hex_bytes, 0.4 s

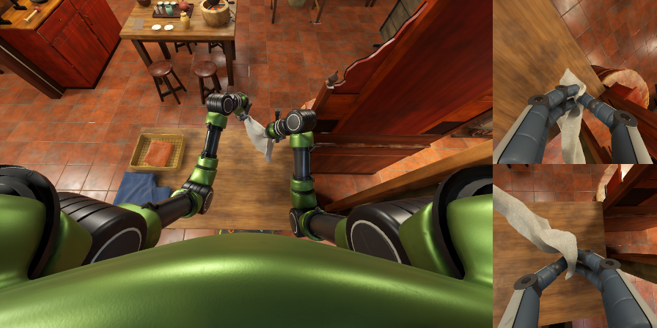R 134 638 424, 13 91 38, 99 -14 0, 0, tips 0 -14 145, 12 1 147, -12 3 146. L -10 638 548, 17 94 29, 66 -33 67, 0, tips 0 13 143, 12 -1 146, -12 -2 146. Base. Head 0 66. Camera 1805, 0 91 41, 100 0 0

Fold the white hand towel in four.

800800800800800800FFF800800800800800800800800800800800800800800800FFF800800800800800800800800800800800800800800
